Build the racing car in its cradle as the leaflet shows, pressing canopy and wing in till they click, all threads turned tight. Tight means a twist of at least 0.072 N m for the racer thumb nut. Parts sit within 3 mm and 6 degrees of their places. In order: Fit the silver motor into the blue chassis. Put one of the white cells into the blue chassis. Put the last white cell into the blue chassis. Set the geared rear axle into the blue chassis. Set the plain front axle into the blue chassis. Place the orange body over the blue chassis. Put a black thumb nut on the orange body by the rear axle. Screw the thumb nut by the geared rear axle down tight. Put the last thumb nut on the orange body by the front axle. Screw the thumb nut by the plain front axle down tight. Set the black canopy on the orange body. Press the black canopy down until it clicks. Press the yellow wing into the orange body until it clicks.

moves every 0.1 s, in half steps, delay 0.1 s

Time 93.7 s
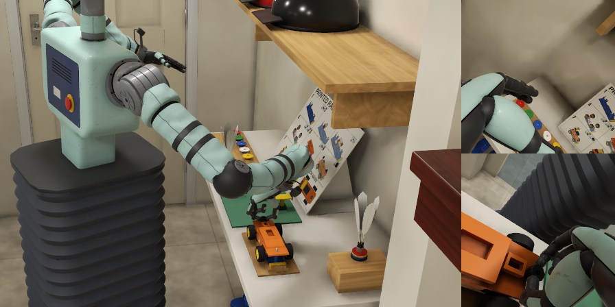C525 R531723625510599497403510523007t514525590i515552591m505537556e506663570 L460661774580526445454467418081t513510603i518411604m503411605e364591769

R502498499502604499500e450508451
R501498497501604497500
R498498496499606498500m500501498
R498498496500606500500e437510457
R497500495502604499500
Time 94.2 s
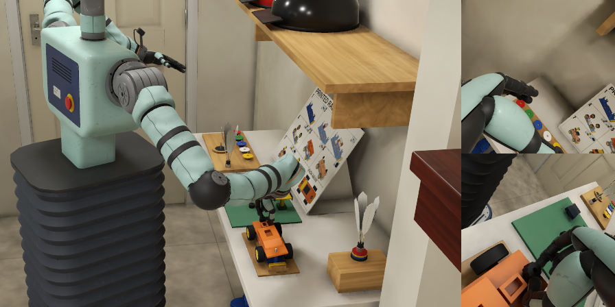C525 R532723625503599489468511594005t512526590i515551591m505538554e494664557 L460661774580526445454466418081t513510603i518411604m503411605e364591769

R497502493501606497500e435518471
R494502496499606498500t504506498i501495498e433532485
R493502499499604498500
R493502499501604497500e429564523
R492502502501606497500
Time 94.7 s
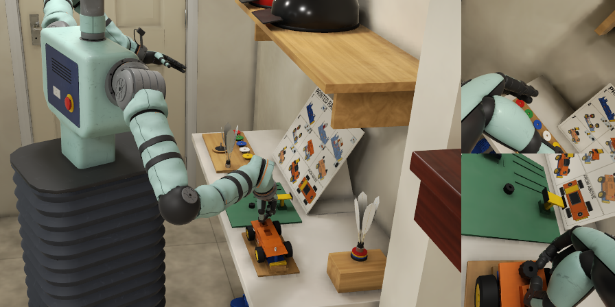C525 R532723624493599491562511578003t511528589i516549590m505538553e478670552 L460661773580526445454467417081t513510603i518411604m503411605e364590769

R493502503499604498500t504505499
R492502506497598499500t504503500e442578587
R494502507497578499500t504504500i501496499
R494500507497552499500
R495500504497528499500t503502501i500496500
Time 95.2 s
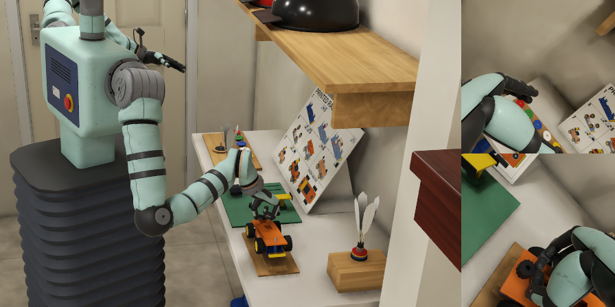C525 R531723624490599500599510505000t513533587i516546589m505538553e462689569 L459661774580526445454467417081t513510603i518411604m503411605e364590769

Rt503502500i500496499
R496502502t503503500i500496499
Ri501496499
hold
hold
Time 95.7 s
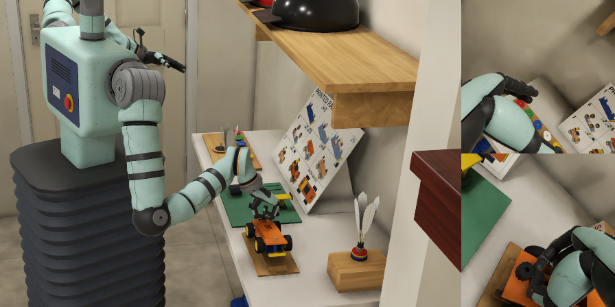C525 R531723624490600501599510496000t512534588i516544590m505538553e460692573 L459661774580526445454467417081t513510603i518411604m503411605e364590769

hold
hold
hold
hold
hold
hold
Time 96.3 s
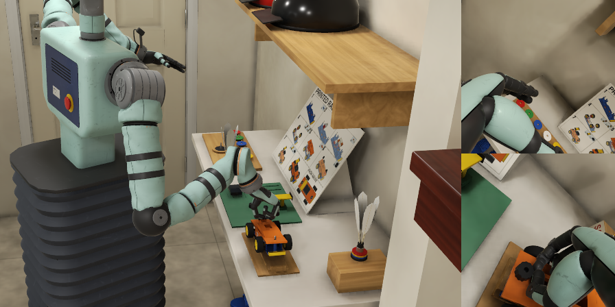C525 R531723624490600501599510496000t512534587i517544590m505538553e460692573 L459661774580526445454467417081t513510603i518411604m503411605e364590769

hold
hold
hold
hold
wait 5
R497502504t503503500i500496498
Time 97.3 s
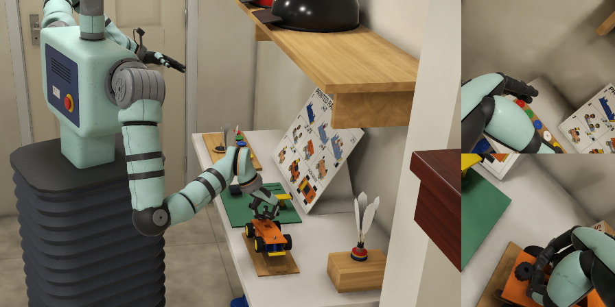C525 R531723624490600501599510496000t512534587i517544590m505538553e460692573 L459661774580526445454467417081t513510603i518411604m503411605e364590769

R499500503t503500501i500499500m500500501
Rt502493503i499507501m500499505
R499500503t502487503i498514502m500499509
R499500503t502486504i498515502
R498500501t502486504i498511501m500500505
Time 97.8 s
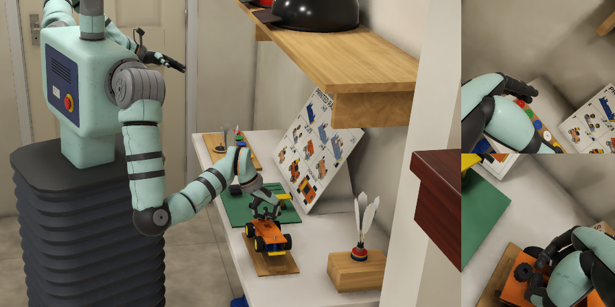C525 R532723624490600501599510496003t512529588i515553591m505537559e460692573 L459661774580526445454467417081t513510603i518411604m503411605e364590769

Rt503488503i499504500
R497498504t504491501
R498496501t501499499
R497494499t499503499
R497492499t499504499
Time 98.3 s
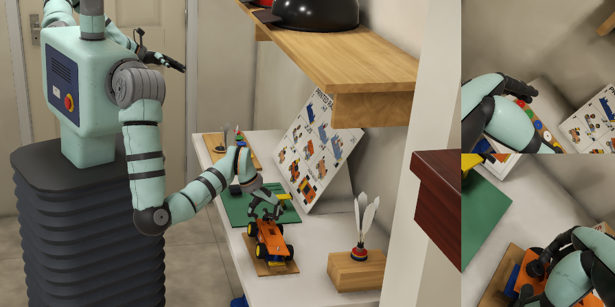C525 R531723624490599500599510497020t515516591i514560592m505537562e460692574 L459661774580526445454466418081t513510603i518411604m503411605e364590769

R497492499
R497492499
R497490499
hold
R499494498
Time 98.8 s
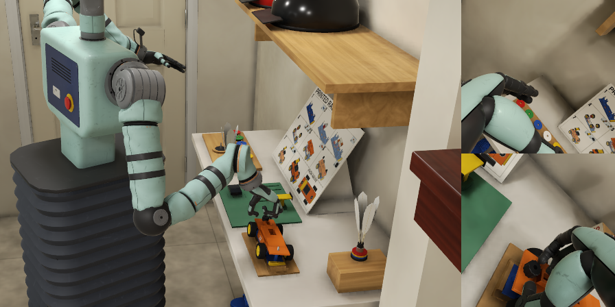C525 R531721624490599500599510497017t514519590i514560592m505537562e460692574 L459661774580526445454467418081t513510603i518411604m503411605e364590769

hold
hold
hold
R499484498
R499466498
R500454500
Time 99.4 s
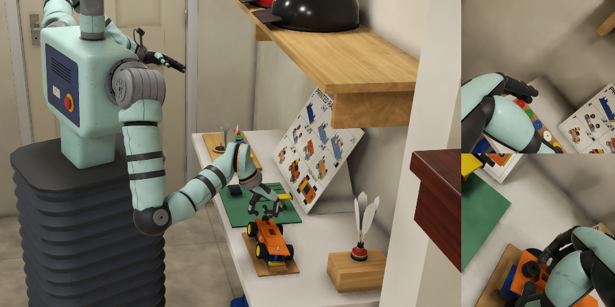C525 R531719624490599500599510497017t514519590i514560592m505537562e460692574 L459661774580526445454467418081t513510603i518411604m503411605e364590769

R500452500
R499458498e515504513
R499468498
hold
R499494498
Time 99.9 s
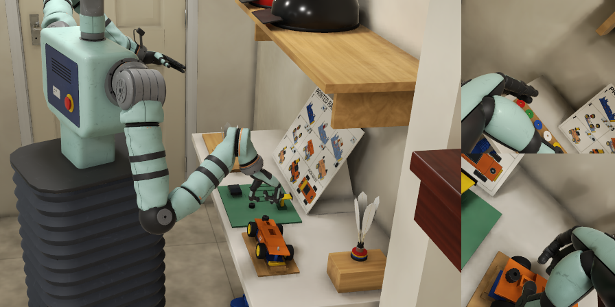C525 R531709624490599500599510497017t514519590i514560592m505537562e463694578 L459661774580526445454467418081t513510603i518411604m503411605e364591769

hold
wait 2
Rt500497504i499506503m500501504
Rt500483511i500523506m499510520
Rt500467510i502540502m498539534
Rt498456496i504539496m498566525
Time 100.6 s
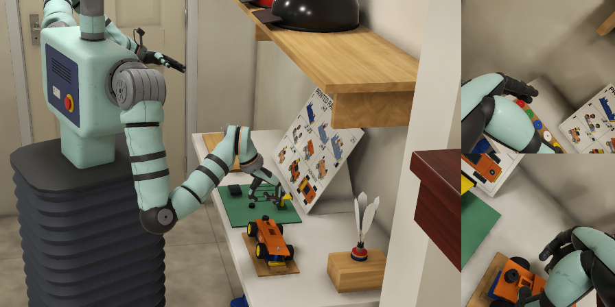C525 R531708624490599500599510497035t514510599i513574597m504541576e463694578 L459661774580526445454467418081t513510603i518411604m503411605e364591769

Rt498466489i504525493m499564507
Rt498481487i503513493
Rt500493493i501506497m500515493
hold
R502498495503498501500t500502502i500498502m500496503
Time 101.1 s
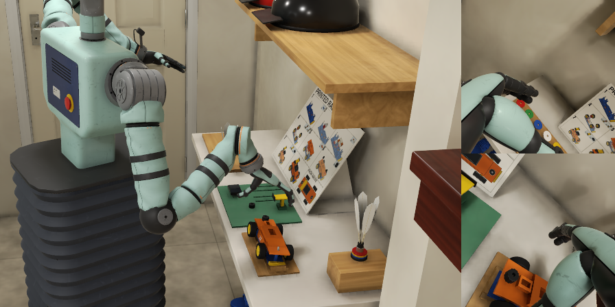C525 R531708624490599500599510497081t513469590i518610590m503610591e463694578 L459661774580526445454467418081t513510603i518411604m503411605e364591769

R505504478509494505500t500509507i500492507m500490508
R511508457517490508500t500512509i500487510m500488509
R517512441525484510500i500487509m500488508
R519516432529480511500i500485508m500488507
R515512438526484508500t500503502i500485506m500488505
